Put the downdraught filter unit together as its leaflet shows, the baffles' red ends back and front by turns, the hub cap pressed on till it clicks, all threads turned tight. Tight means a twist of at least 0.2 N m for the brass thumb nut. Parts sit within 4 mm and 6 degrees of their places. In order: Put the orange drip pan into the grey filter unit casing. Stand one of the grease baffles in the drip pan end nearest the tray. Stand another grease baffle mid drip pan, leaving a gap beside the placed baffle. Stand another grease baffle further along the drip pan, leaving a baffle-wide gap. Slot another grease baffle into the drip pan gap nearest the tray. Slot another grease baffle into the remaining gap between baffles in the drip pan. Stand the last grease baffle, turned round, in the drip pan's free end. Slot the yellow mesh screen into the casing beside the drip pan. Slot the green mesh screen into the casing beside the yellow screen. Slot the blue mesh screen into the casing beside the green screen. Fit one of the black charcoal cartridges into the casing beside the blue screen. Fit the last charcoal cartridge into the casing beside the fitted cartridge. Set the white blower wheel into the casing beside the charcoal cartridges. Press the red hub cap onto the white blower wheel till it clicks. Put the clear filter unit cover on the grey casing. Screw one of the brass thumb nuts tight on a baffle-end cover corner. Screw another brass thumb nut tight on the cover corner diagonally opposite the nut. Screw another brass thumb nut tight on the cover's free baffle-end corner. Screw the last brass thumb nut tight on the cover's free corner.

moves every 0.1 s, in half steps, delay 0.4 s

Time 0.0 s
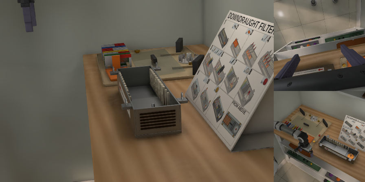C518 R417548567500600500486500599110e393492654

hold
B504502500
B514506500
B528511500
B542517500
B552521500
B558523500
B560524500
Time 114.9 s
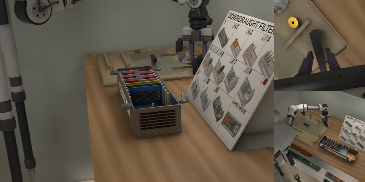C518 R554599631498600500592502461034e478523676

R500500500
hold
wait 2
R500492500
R500478500
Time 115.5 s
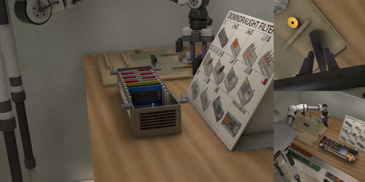C518 R554600631498600500592502461023e478523676

R500454500
R499430498
R495416487
R486414473
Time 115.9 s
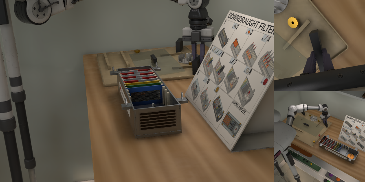C518 R554599631498600500592502461017e478523676

R475424450498506501500
R464438428500516500500
R454456404500526500500e505476478
R444472387500534500500e513484471
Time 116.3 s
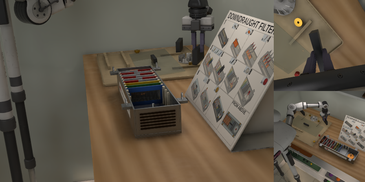C518 R553587630498600500592502461017e477517676

R437486377500540500500e519492465
R437494372500542500500e524496458
R437498372500542500500e534524456
R437500372498542501500e536524448
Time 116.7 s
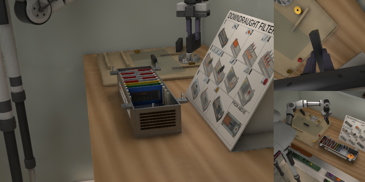C518 R547574617499600500588501452017e476509673

R435502373498542501500e535514437
R436500370499542498500e532502425
R434498371499542498500e530504419
R436500370500540500500
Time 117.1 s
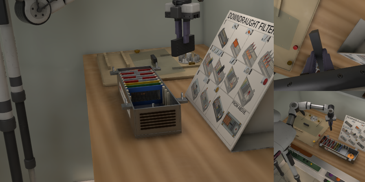C518 R534572592499600501571501430017e481509665

R435502373498540501500
R434502371497542499500
R440504380499538498500
R447508392499528498500
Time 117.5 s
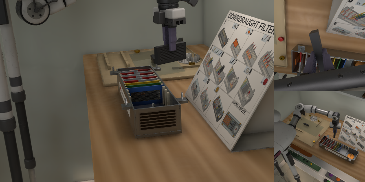C518 R521572566500600501547501412017e488511650

R458516415500518500500
R472524442
R484524470
R493516488
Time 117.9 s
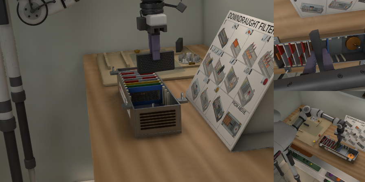C518 R508573541500600500521500402017e492512630

R498504497
hold
hold
R501504502
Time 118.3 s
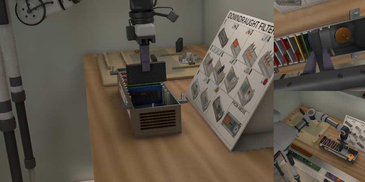C518 R502577528500600501513501401017e493515618

R501510502
R501514502
R501516502
R501518502
R500524500
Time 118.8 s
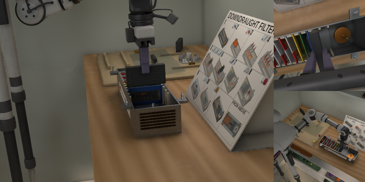C518 R501578528500600500513500401017e493515618

R500534500
R500544500
R501548502
R501546502
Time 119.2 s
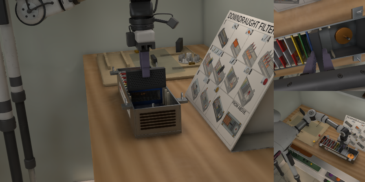C518 R501581528500600500513500401017e493517618

R500536500
R500524500500500500500
R501512502
hold
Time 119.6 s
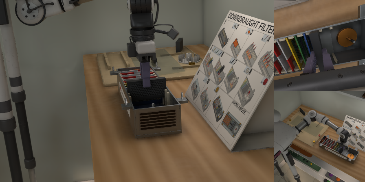C518 R501589528500600500514500401017e494520618

hold
R498500501500500500510
R498500501500500500509
hold
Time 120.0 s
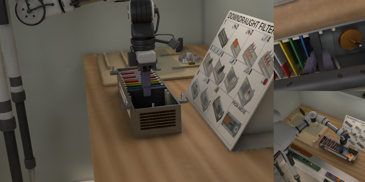C518 R501595528500600500514500401017e494523618

hold
R500498500
R500484500
R500468500
R501448502
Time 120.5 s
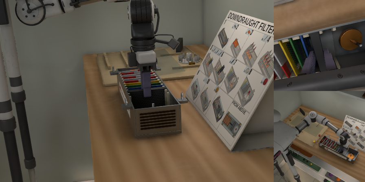C518 R501595528500600500514500401027e494523618

R502438508
R508444537
R516460570500496500508
R523478605500488500500e493486600
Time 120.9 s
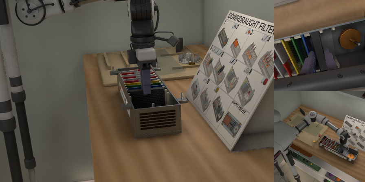C518 R501592529500600500514500401026e494522618

R527488626500480500500e487492618
R531494640500474500500
R531498645501472502500
R532500646501474502500
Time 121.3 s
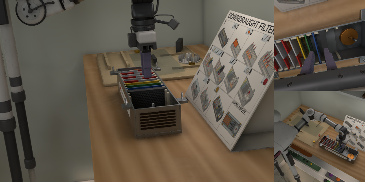C518 R503581535500600500515500401026e493516626

R532500646501474502500
R532500646500472500500
R532500646502472499500
R532500646503474501500
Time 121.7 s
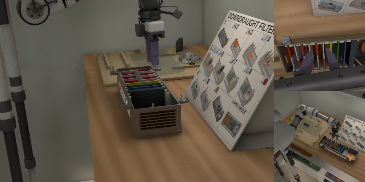C518 R509579562501600499530499405034e489514651

R532500646501474502500
R532500646500474500500e432510578
R532500646500472500500
R532500646501472502500
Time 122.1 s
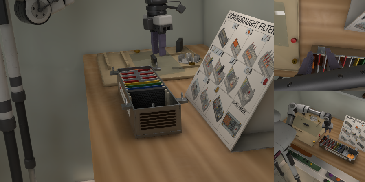C518 R516579591501600499548499412034e477513674

R532502646503474501500
R532500646502474499500
R532500646502474499500
R532500646500472500500
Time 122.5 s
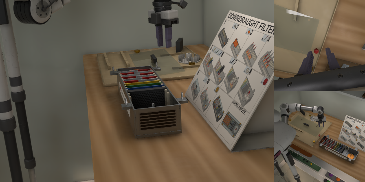C518 R522579620500600499563499422034e463514690

R532500646500472500500
R532500646502472499500
R532500646502474499500
R531500645502474499500
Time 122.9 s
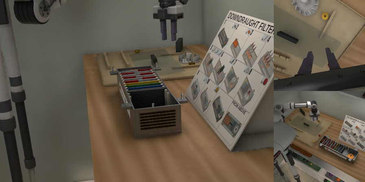C518 R529579650500600500576500435034e452515699

R532500646500474500500
R532502646500472500500
R532506642502474499500
R528516628503480501500
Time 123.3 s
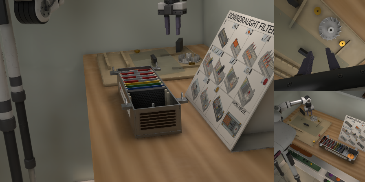C518 R536579679500600500587500451034e448517702

R525524608502486499500
R519536575502492499500
R513542546
R509532518
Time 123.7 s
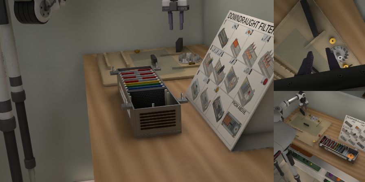C518 R542580708500600499595500468034e452521701

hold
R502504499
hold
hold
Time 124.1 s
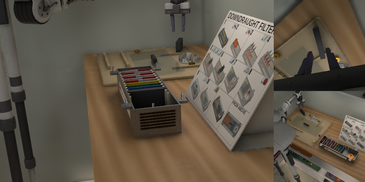C518 R546586725500600499597500475034e460528696

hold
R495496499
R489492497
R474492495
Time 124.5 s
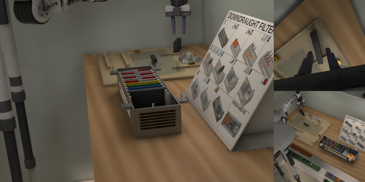C518 R546588726500600500597500475034e460529696

R465494493500502500500
R466500495
R478504495
R489508497
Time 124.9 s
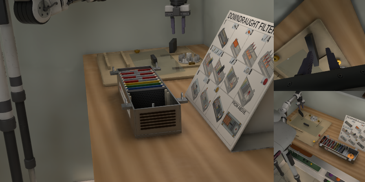C518 R545588726500600500597500475034e459528697

R497506499
hold
hold
hold
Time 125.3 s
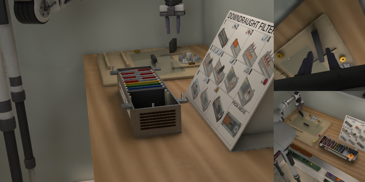C518 R539587725500600500597500474034e451526702

R500510500
R500520500
R500534500
R500538500
R500536500
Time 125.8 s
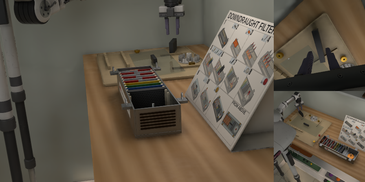C518 R539588725500600500597500474034e451527702

R502526499
R500514500
hold
hold
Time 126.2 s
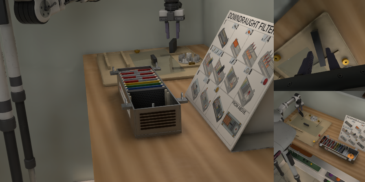C518 R539594725500600500597500474034e451529703

hold
R502500499500500500466
hold
hold
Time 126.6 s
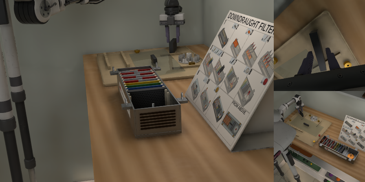C518 R539597725500600500597500474034e451531703

hold
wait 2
R500498500
R500486500
R500466500
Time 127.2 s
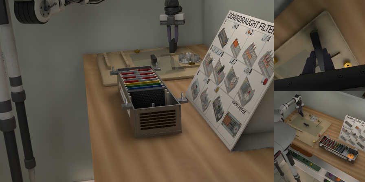C518 R539597724500600500597500474018e451531703

R499438498
R499418494
R496414477
R492418456
R487434428500506500500
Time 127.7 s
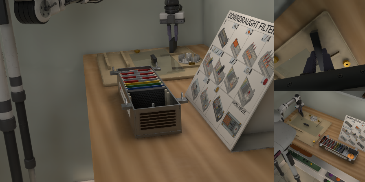C518 R539595724500600500597500474017e451530703

R484448404498514501500e475468506
R480468381498520501500e474476507
R478480366498524501500e477480504
R476492356500526500500
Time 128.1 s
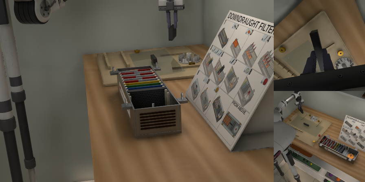C518 R538579720500600500597500474017e449521702

R477496353498526501500
R475502354498526501500
R476502356498526501500
R477500353498526501500
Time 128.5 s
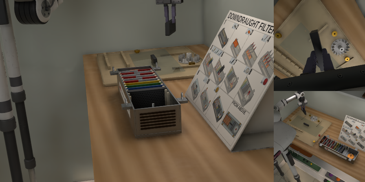C518 R534571698500600500593500463017e443515703

R477500353498526501500
R476500356498526501500
R476500356500526500500
R476500356500524500500
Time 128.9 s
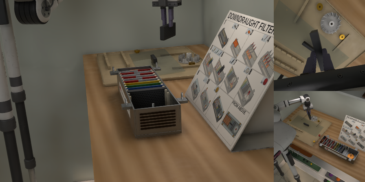C518 R529570669500600501585500447017e444511702

R476500356500524500500e563498453
R476500356498526501500
R476500356498526501500
R474500357498526501500
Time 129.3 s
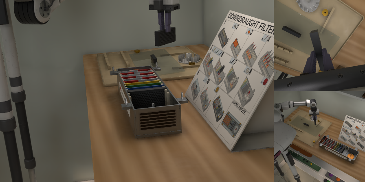C518 R524570640500600500574500432017e452509696

R474500357500526500500e577524423
R476500356499526498500e578532416
R476500356497524499500e571522404
R477498357500524500500e561504391
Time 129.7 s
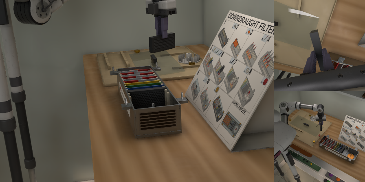C518 R519570612500600500561500420017e466508685

R474498357500526500500
R476500356499526498500
R474500357497526499500
R474500357498526501500
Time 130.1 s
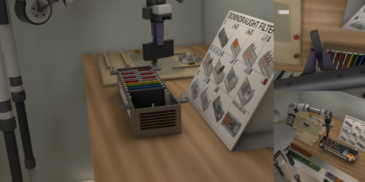C518 R514571583500600500546500411017e481512667

R476502358500524500500
R478508371499520498500
R482514389499514498500
R488522421497508499500
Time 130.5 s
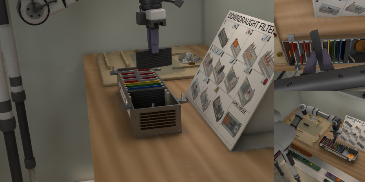C518 R508571554500600500529500404017e490512643

R492530449
R498524478
R500512493
hold
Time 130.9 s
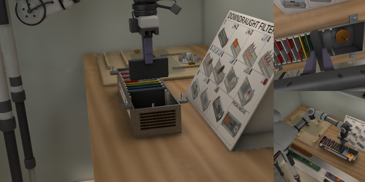C518 R504572528500600501515501401017e492514618

hold
R501504502
R501508502
R500514500
